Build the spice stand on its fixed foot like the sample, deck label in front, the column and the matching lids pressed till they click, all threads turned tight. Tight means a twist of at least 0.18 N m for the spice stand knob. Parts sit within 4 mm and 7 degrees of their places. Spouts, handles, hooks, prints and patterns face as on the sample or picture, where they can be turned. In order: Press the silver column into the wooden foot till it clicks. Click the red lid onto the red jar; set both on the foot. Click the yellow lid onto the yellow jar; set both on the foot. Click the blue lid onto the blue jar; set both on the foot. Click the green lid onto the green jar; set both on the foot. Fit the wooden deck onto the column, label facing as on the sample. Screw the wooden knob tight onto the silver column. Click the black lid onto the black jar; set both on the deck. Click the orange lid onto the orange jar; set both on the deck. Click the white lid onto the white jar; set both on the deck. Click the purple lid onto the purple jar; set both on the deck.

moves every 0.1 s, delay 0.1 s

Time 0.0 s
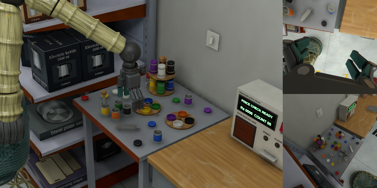C531 R492733622501600501549500413112e387617624

hold
B501500505
B505500519
R500500502 B510500538
B513501553
B515501561
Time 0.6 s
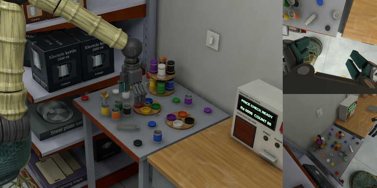C531 R495733636501600501555500417112e389617628

R499499502 B515501561
R499499500 B514501556
B511501544
B507500527
R500499498
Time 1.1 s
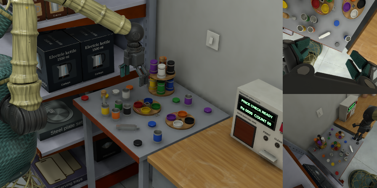C531 R495734673500600500571500429112e393618645

R500499496
hold
hold
hold
hold
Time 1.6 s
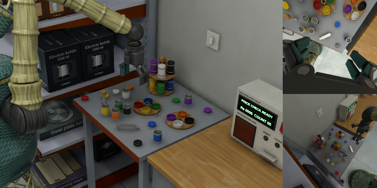C531 R496733673500600501571500430112e393617646

hold
hold
hold
R498505502499501501500
R496512503499504503500
R494520504497508507500
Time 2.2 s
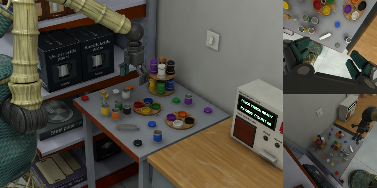C531 R495734673500600500571500429112e394618647

R494526504496511511500
R495529504496512512500
R496529503496513512493
R496529502495513512500e532515524
R496529502495513512475e533517523
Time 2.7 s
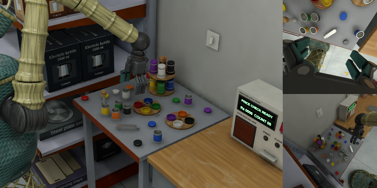C531 R492748675482598496555507417111e406623657

R497530502495512512500e535517519
R497530501496512512474e537518516
R497529500496513512500
R497528501495513512475
R498528501495513512500
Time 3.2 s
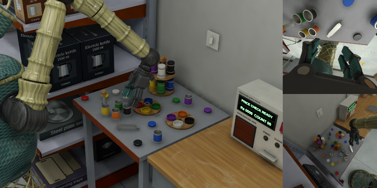C531 R491764676459591494532509406068e425632667

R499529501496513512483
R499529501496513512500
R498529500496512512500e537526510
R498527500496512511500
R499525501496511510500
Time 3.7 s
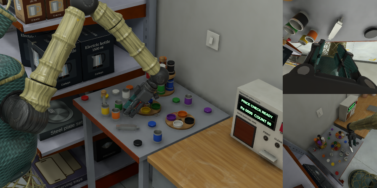C531 R490779676438579499507505400040e445644673

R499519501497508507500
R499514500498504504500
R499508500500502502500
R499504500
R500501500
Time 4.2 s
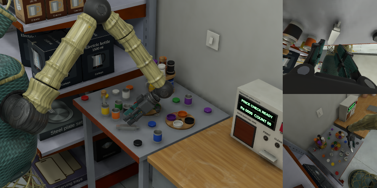C531 R490789676429571504494500400040e457653674

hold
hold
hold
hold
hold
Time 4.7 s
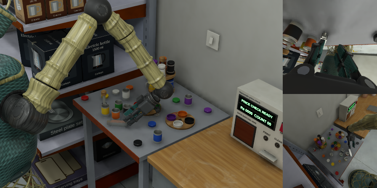C531 R490789676429571505494500400040e457653674

R494500504499501498500
R488500509499501496494
R481501515499503491500e470489512
R478501518499504488494e461486515
R480500515499503490500e464488512
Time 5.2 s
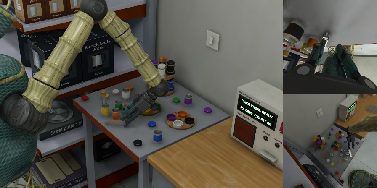C531 R485790680434575505492500400034e450651677

R486500511500502493500e475492508
R492501506500502496500
R496500503
R498500502500500500500
R499500501
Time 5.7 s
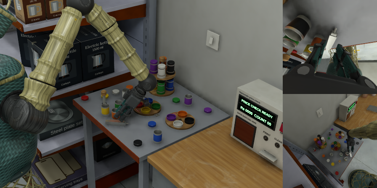C531 R479790685444583507487500401033e438647681

hold
hold
hold
R503501499500499503500
R507503498501498506500
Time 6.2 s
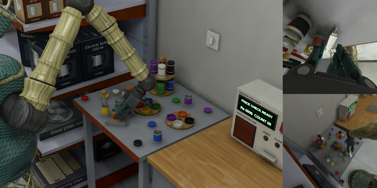C531 R478790686443582507488500401033e438647681

R508505498501496510500
R507506498502495512500
R503510499501496510500
R499514500501498505500
R496514500
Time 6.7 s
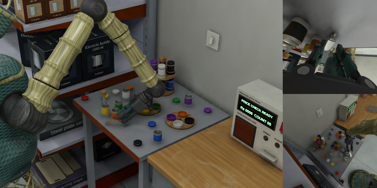C531 R482794685430571504495500400033e452654679

R497511500500500500500
R498508500
R499504500
R499501500
hold
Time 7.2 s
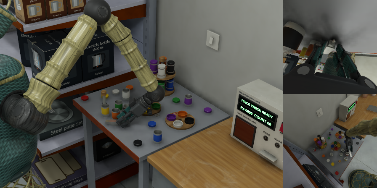C531 R481799685429571504495501400033e455657680

hold
hold
R500500500500500500467
hold
hold
hold
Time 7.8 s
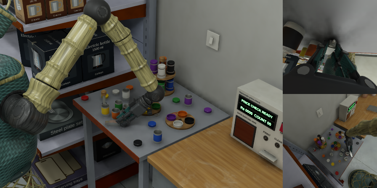C531 R480799685430571504495501400021e455657680

hold
hold
R500500500500500500510
R500500500500500500505
hold
hold
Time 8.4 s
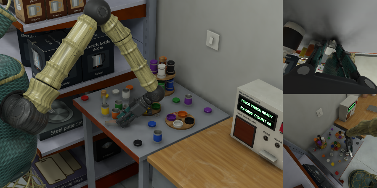C531 R481799685430571504495501400026e455657680

R499499500500502500500
R498499501500505500500e500499499
R498500501500506500500e500499499
R498500500500505500500
R499500500500503500500
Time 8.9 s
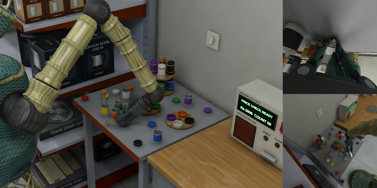C531 R480799685430571509488501401026e455657680

hold
hold
R500499500500500500474
hold
hold
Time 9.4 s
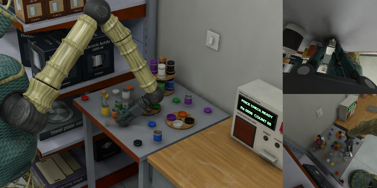C531 R480799685430571510487501401021e456656679

hold
R499500501
hold
hold
hold
R500493500
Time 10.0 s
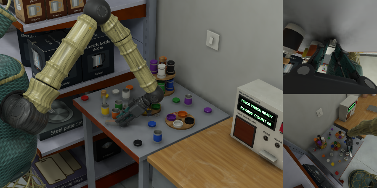C531 R480799685430571510486501401021e455656679

R500485500501499500500
R500481500505495497500
R501481500509491495500e488482488
R503482501511488494500
R504484501511487494500
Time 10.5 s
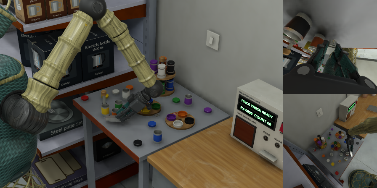C531 R480791685433574510496510401021e452650675

R505485502511487493500
R506486502512488493500
R508487503512488493500
R510488504512487493500
R511489505512487493500
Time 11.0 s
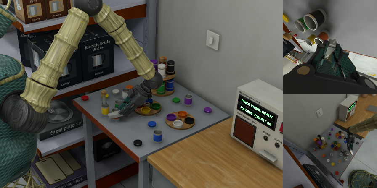C531 R484784686441580512522530407021e448642665

R511491505512488493500e502491481
R513492505512488493500e503492481
R513493505512487493500e506494479
R514494505512487493500e508495478
R514495505512487493500e510496477
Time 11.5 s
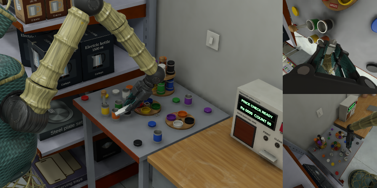C531 R491779689448584516547544424021e450637654

R514496506512488493500e511497477
R514496507512488493500e511498477
R513496507512487493500e511499477
R513496507512487492500e512500476
R513495508513488493500e513500476
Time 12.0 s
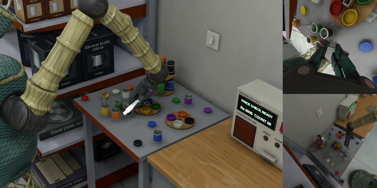C531 R498777692454586523569551449021e456636643

R512495510513488493500e514502476
R512496510512487493500
R511496510512487493500
R510495511512488493500
R509495512512488492500
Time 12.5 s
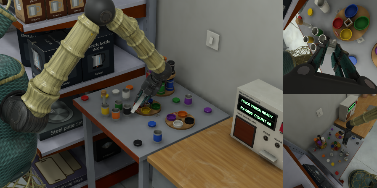C531 R505775697459585532585549479021e464637630

R509495513512487492500
R508496513512487493500
R508496513512488493500
R507496514512488493500
R506495514513487493500
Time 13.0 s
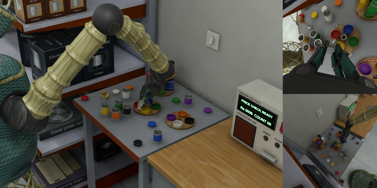C531 R509773704462583542592538509021e472641618

R505496514512487493500
R505496514512488493500e516514484
R505496515512488493500e517516485
R505496515512487493500e518518484
R505497515513487493500e518520485
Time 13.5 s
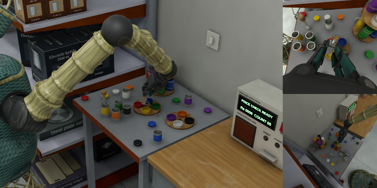C531 R512771712461578550590520538021e481649609

R505498515513488493500e519521485
R504499514512488494500
R504500512509491495500
R504502510506494497500
R502502506503497498500
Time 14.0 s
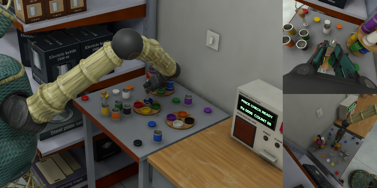C531 R515771719459571556581501558021e490659602

R499502503
R499501501
hold
hold
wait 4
R499505500
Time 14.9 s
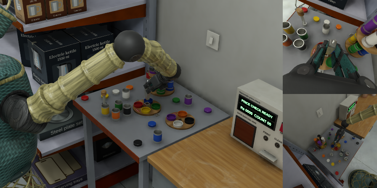C531 R516772721459571557580499559021e492661603

R498510500
R498512500
R499510500
R499508500
R499506500
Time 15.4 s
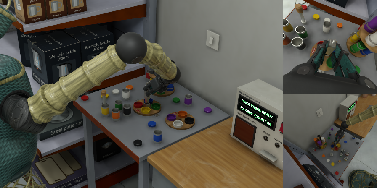C531 R515777721458571557580499560021e494664603

R500506500
R500507500
R499508500
R499509501
R499509500
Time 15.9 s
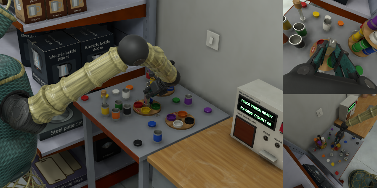C531 R515781720459571557580499559021e495666604

R500510500
R499509500
R499511500500500500500
R499512501
R499511500
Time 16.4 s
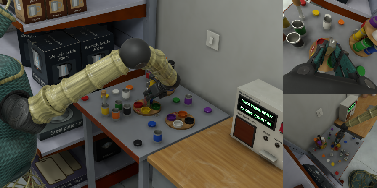C531 R515784720458570558580499559021e497669603

hold
hold
R499506500e496495510
R499502500e495492509
R499499500e496493506
